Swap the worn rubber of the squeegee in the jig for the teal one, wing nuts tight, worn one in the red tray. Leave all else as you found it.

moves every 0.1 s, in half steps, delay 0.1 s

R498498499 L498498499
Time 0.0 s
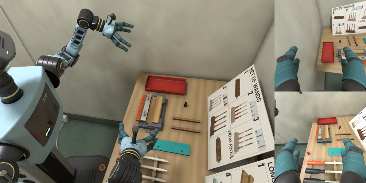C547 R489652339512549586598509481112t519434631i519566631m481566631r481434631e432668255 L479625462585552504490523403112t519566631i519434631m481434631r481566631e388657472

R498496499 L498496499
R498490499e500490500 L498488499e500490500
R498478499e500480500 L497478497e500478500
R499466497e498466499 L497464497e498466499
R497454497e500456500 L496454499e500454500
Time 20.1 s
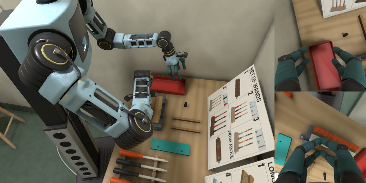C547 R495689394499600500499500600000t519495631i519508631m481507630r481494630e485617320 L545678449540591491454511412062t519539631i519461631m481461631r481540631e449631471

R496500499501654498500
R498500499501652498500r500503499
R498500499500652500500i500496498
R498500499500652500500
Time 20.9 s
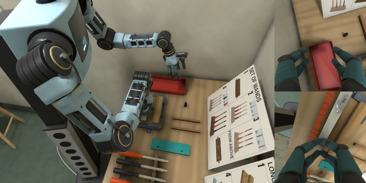C547 R494692394500600500597500526000t519495631i519508631m481507630r481493631e473626322 L545678449540591491454511412062t519539631i519461631m481461631r481540631e449631471

R501510498500370500500e549468496
R498502499500352500500t500505497i500491496m500493497r500508496e553462495
R498500499500346500500t500508496i500487494m500489495r500512494
R498500499500346500500
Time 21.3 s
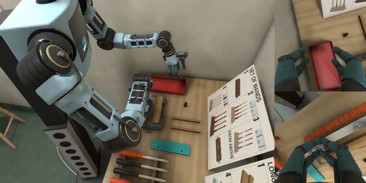C547 R495693394500600500559500581000t519496630i519508631m481506630r481494630e479623321 L545678449540591491454511412062t519539631i519461631m481461631r481540631e449631471

R499500497499346502500i500487494m500489495
R501500496499346502500r500512495
R504500495499346502500
R507500499500346500500t499508497i500486494m500489495
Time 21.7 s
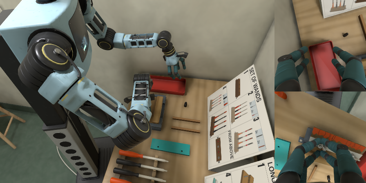C547 R495693394500600500463500593000t519496630i519507631m481506630r481494630e488615321 L545678449540591491454511412062t519539631i519461631m481461631r481540631e448631471

R508498501500346500500e543456517
R509498506500346500500r500512494
R505498509500356500500
R503498510500374500500
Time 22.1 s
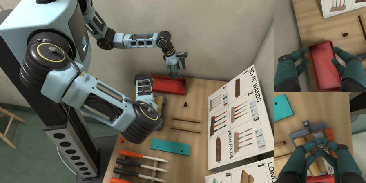C547 R496693394500600500405500530000t519497630i519508631m481506630r481494630e494608324 L545678449540591491454511412062t519539631i519461631m481461631r481540631e449631471

R500492506500436500500
R497480503500522500500
R496472500500596500500t500505498i500490496m500493497r500508497
R494474498500636500500t500502499i500495498m500497499r500503499
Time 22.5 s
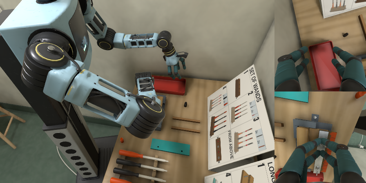C547 R496691395500600500403500523000t519497631i519508631m481506630r481494630e495607324 L545678449540591491454511412062t519539631i519461631m481461631r481540631e448631471

R493482495500650500500t500501499
R493492495500654500500i500495498m500497499r500503498e470534484
R493496495500654500500e468534487
R494500493500654500500
